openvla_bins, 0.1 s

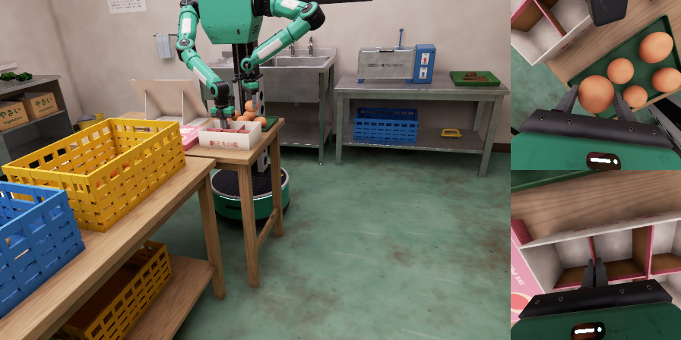R -153 -198 1786, 7 90 43, 94 9 -33, 2. L -22 -343 1869, 6 90 43, -43 -36 82, 66. Base. Camera 1435, -7 -90 -43

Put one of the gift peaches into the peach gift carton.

128 128 128 128 128 128 39 128 128 128 128 128 128 145 128 128 128
